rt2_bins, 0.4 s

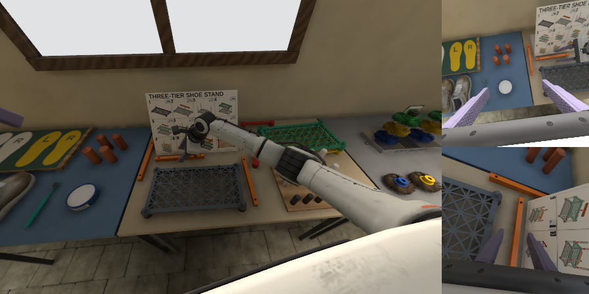R 625 44 62, 31 46 -84, 95 -16 26, 56. L 478 368 419, 41 -7 -91, -18 -98 0, 128. Base. Head -15 47. Camera 147 -21 585, 66 -18 -73, -26 -97 0

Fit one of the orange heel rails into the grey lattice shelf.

0 132 139 112 128 128 128 142 128 128 128 128 128 128 0 128 128 128 128 128
